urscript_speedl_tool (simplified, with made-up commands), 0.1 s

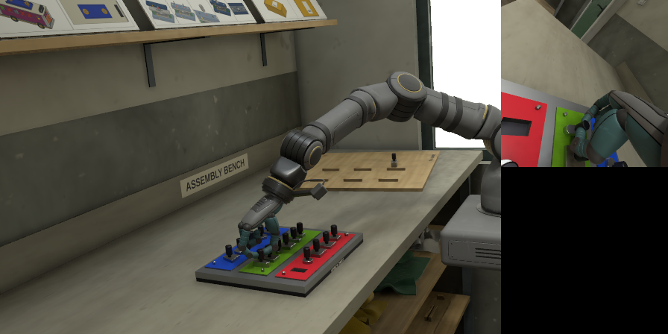R -24 394 1035, -4 100 -2, -91 -4 -42, 3, tips 15 27 90, 15 48 92, 6 38 53. Base. Camera 433, -2 21 98, 99 10 0

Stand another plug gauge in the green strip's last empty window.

speedl(in_tool([0.000, 0.000, 0.000, 0.00, 0.00, 0.00]), a=5)
rq_move(255)
set_thumb([0.000, 0.000, 0.000])
set_index([0.000, 0.000, 0.000])
set_middle([0.000, 0.000, 0.000])
set_base([0.000, 0.000, 0.00])
